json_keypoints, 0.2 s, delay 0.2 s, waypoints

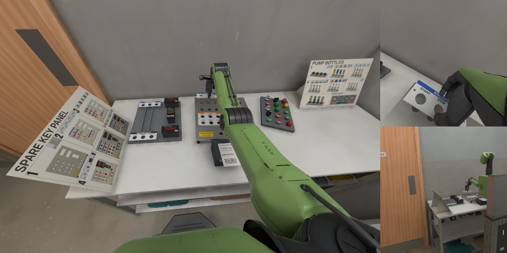R 783 -194 126, 0 3 -100, 99 -11 0, 38, tips 15 21 124, 23 72 125, 6 75 125, -10 43 56. Base. Camera 127 -8 598, 64 -7 -76, -10 -99 0
{"arm": {"points": [782.8, -196.9, 246.1, 753.9, -190.2, 126.3, 811.5, -196.8, 126.0], "thumb": [15.1, 20.7, 123.7], "index": [23.4, 72.5, 124.9], "middle": [6.1, 74.9, 125.1], "ring": [-10.1, 42.6, 55.9]}, "base": [0.0, 0.0, 0.000]}

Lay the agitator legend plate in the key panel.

{"arm": {"points": [782.4, -196.8, 214.2, 760.3, -190.7, 94.4, 804.1, -196.0, 94.2], "thumb": [15.5, 25.8, 122.7], "index": [22.8, 71.5, 124.7], "middle": [6.0, 71.5, 124.3], "ring": [-10.0, 41.7, 56.5]}}
